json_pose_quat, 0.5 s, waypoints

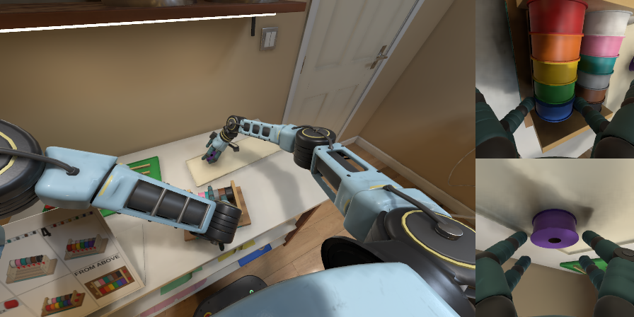R 665 -131 820, 31 54 -79, -87 50 0, 67, tips 18 -42 131, 19 42 131, -19 41 131, -19 -41 131. L 351 -76 843, 45 -8 -89, 88 -14 45, 112, tips 19 92 116, 19 -95 112, -19 -35 131, -19 34 131. Base. Camera 126 -35 1362, 61 -28 -74, -41 -91 0
{"right": {"position": [0.665, -0.131, 0.820], "rotation": [0.282, -0.472, 0.819, 0.165], "gripper": 0.067, "thumb": [0.018, -0.042, 0.131], "index": [0.019, 0.042, 0.131], "middle": [-0.019, 0.041, 0.131], "ring": [-0.019, -0.041, 0.131]}, "left": {"position": [0.351, -0.076, 0.843], "rotation": [0.181, 0.739, 0.632, 0.146], "gripper": 0.112, "thumb": [0.019, 0.092, 0.116], "index": [0.019, -0.095, 0.112], "middle": [-0.019, -0.035, 0.131], "ring": [-0.019, 0.034, 0.131]}, "base": [0.000, 0.000, 0.000]}

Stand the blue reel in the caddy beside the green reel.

{"right": {"position": [0.666, -0.131, 0.819], "rotation": [0.283, -0.473, 0.818, 0.162], "thumb": [0.018, -0.041, 0.131], "index": [0.019, 0.043, 0.131], "ring": [-0.019, -0.042, 0.131]}, "left": {"position": [0.352, -0.073, 0.840], "middle": [-0.019, -0.030, 0.131], "ring": [-0.019, 0.028, 0.130]}}
